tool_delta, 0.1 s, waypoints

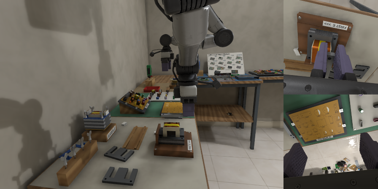R 153 126 1125, 0 100 0, 30 0 95, 94. L 155 230 594, 2 100 0, -20 0 -98, 15. Base. Camera 379, -2 25 97, 100 7 0

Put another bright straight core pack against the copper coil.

R500500500500500501500 L498516521500499493485 B500500500
